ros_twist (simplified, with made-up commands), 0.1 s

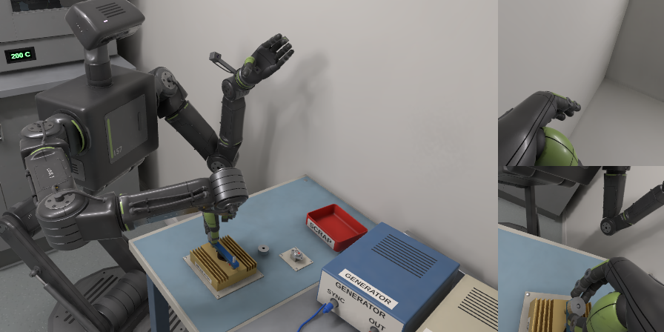R 458 -159 71, 0 0 -100, -59 81 0, 19, tips 14 30 124, 24 63 126, 6 64 125, -10 43 56, -22 41 51. L 419 145 392, 45 -83 33, -49 -53 -69, 96, tips 15 12 123, 21 -106 124, 4 -106 125, -13 -107 122, -28 -104 102. Base. Camera 861 -874 756, -35 78 -52, 90 44 5

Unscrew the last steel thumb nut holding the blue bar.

right_twist: {linear: {x: 0.000, y: 0.000, z: 0.000}, angular: {x: -0.06, y: 0.00, z: 0.15}}
right_gripper: {position: 0.021}
right_thumb: {thumb_x: 0.000, thumb_y: -0.024, thumb_z: 0.001}
right_index: {index_x: 0.000, index_y: 0.022, index_z: 0.001}
right_middle: {middle_x: 0.000, middle_y: 0.020, middle_z: 0.001}
right_ring: {ring_x: 0.000, ring_y: 0.000, ring_z: 0.000}
right_little: {little_x: 0.000, little_y: 0.000, little_z: 0.000}
left_twist: {linear: {x: -0.003, y: 0.000, z: 0.001}, angular: {x: 0.00, y: 0.00, z: 0.00}}
left_gripper: {position: 0.096}
left_thumb: {thumb_x: 0.000, thumb_y: 0.000, thumb_z: 0.000}
left_index: {index_x: 0.000, index_y: 0.000, index_z: 0.000}
left_middle: {middle_x: 0.000, middle_y: 0.000, middle_z: 0.000}
left_ring: {ring_x: 0.000, ring_y: 0.000, ring_z: 0.000}
left_little: {little_x: 0.000, little_y: 0.000, little_z: 0.000}
cmd_vel: {linear: {x: 0.000, y: 0.000}, angular: {z: 0.00}}
